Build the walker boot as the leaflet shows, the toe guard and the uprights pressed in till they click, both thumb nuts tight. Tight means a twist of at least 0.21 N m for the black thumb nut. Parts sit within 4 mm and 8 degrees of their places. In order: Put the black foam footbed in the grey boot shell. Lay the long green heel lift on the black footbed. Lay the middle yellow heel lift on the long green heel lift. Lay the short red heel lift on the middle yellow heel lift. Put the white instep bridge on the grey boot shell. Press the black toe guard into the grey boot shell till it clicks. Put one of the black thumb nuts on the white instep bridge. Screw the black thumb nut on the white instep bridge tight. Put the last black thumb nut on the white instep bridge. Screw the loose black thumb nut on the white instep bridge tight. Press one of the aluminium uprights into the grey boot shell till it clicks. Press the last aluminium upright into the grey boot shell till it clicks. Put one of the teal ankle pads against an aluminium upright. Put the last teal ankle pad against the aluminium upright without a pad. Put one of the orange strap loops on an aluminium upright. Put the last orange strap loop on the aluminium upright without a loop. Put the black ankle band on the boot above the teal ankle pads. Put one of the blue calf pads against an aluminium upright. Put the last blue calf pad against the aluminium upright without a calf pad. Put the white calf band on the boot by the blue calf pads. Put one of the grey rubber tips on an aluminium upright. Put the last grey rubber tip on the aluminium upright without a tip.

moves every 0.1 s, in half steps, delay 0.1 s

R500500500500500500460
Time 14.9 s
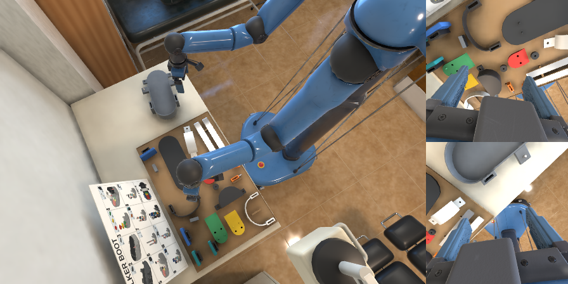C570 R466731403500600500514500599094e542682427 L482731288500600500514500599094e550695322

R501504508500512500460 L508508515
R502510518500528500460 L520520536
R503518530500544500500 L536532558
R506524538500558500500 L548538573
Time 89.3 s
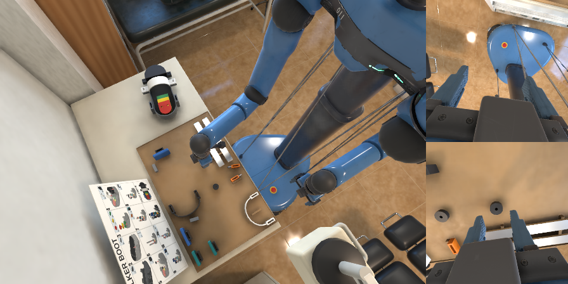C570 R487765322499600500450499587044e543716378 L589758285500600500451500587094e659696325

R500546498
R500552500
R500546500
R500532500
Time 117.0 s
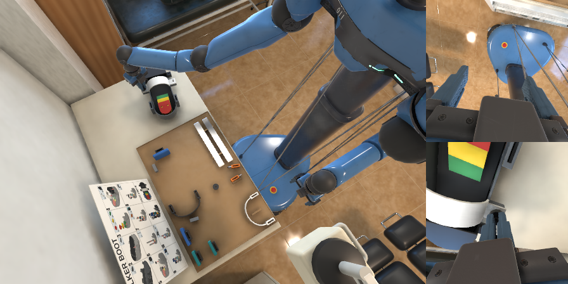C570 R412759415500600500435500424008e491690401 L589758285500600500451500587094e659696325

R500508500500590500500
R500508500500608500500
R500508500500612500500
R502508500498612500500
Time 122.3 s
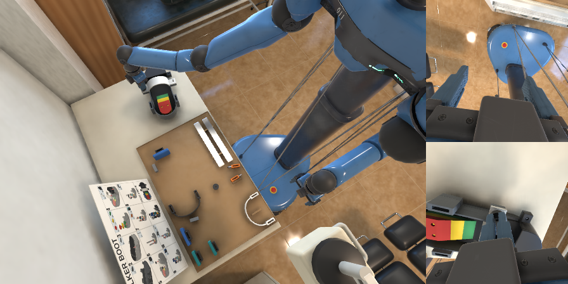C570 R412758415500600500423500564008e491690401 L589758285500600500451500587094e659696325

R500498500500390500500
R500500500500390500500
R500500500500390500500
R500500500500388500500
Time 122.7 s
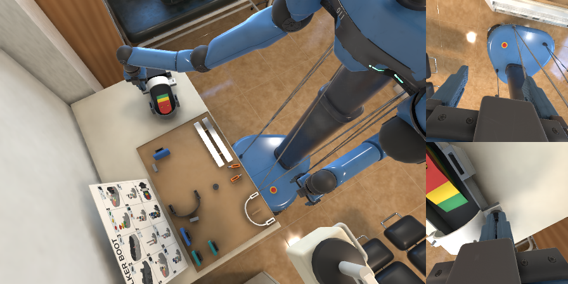C570 R412758415500600500401500485008e491690401 L589758285500600500451500587094e659696325

R500500500500396500500
R500500500500436500500
hold
hold
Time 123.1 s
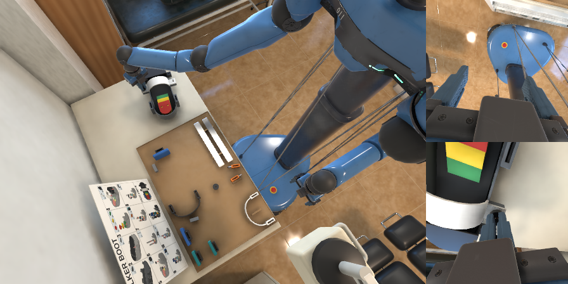C570 R412759415500600500434500425008e490690401 L589758285500600500451500587094e659696325

R500498500498500500500
hold
hold
R502506500
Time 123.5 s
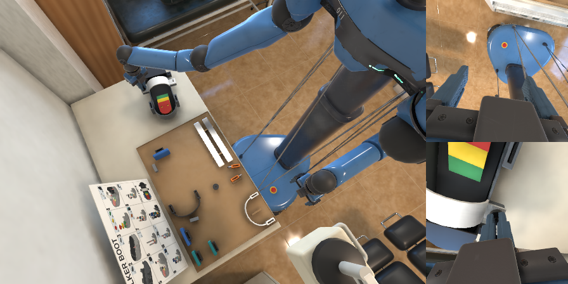C570 R412758415500600499435500424008e490690401 L589758285500600500451500587094e659696325

R502510500500508500500
R500508500502548500500
R500508500500590500500
R500508500500608500500
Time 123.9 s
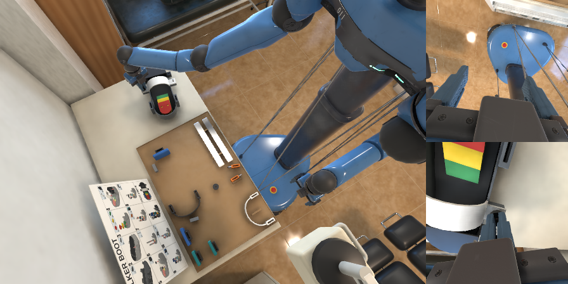C570 R412759415500600500424500435008e490690401 L589758285500600500451500587094e659696325

R500508500500612500500
R502508500500612500500
R502508500498612500500
R500508500498612498500
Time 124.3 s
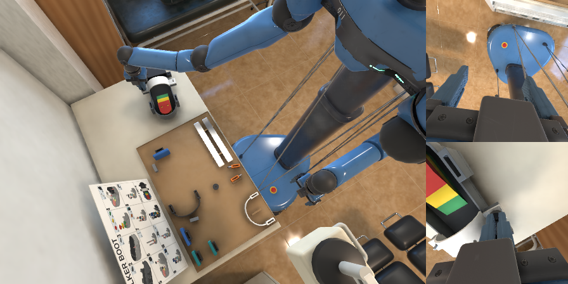C570 R412759415499600500401499513007e491690401 L589758285500600500451500587094e659696325

R500508498500612498500
R500508498500612500500
R502508498500612500500
R500508498500612500500
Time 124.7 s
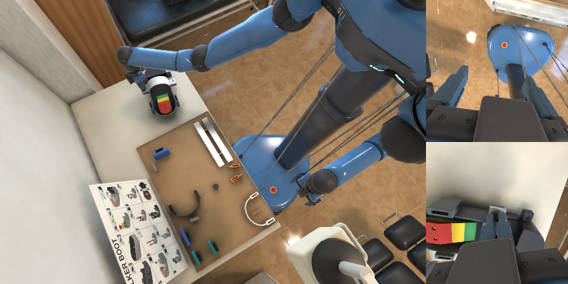C570 R412759415500600500444500583007e490690401 L589758285500600500451500587094e659696325

R500508498498612500500
R500508498498612500500
R500508498500614500500
R500508498500612500500
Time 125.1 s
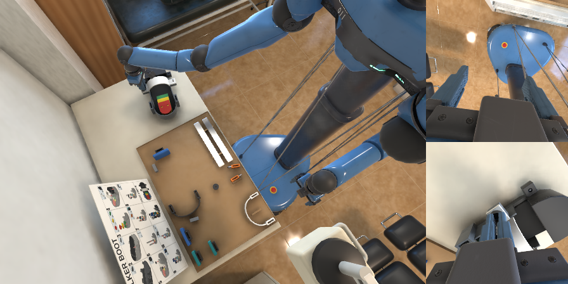C570 R413759415500600500525500597008e490690401 L589758285500600500451500587094e659696325

R500508498498612500500
R500508498498612500500
R498508498500612500500
R498508498500612500500
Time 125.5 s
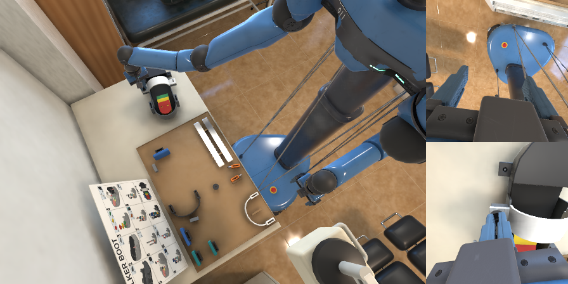C570 R413759415500600500589500545008e491690401 L589758285500600500451500587094e659696325

R498508498500612500500
R500508498498612500500
R498508500498612500500
R498508500500612500500
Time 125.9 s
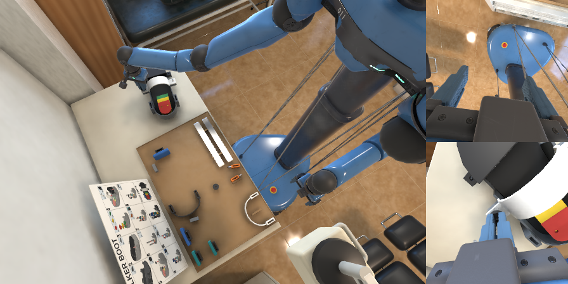C570 R413759415500600500593500463008e490690401 L589758285500600500451500587094e659696325

R500508500500612500500
R502508498500612500500
R502508498500604500500
R500508498500566500500
